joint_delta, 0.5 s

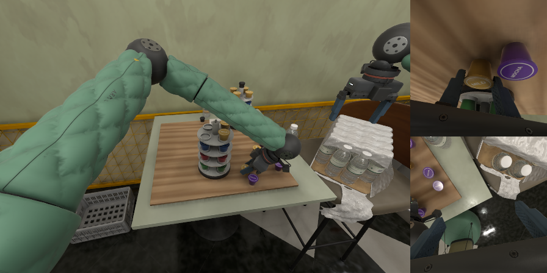R joints 101 67 -83 114 -80 104 -132, 669 -399 301, 0 0 -100, 0 -100 0, 110. L joints 105 3 -119 105 88 -92 -17, 652 -96 44, 24 51 -83, -90 43 0, 42. Torso joints 541. Base. Camera 149 6 566, 80 12 -59, 14 -99 -1

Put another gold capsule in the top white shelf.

R500500500501500500500500 L524505515500536484506496
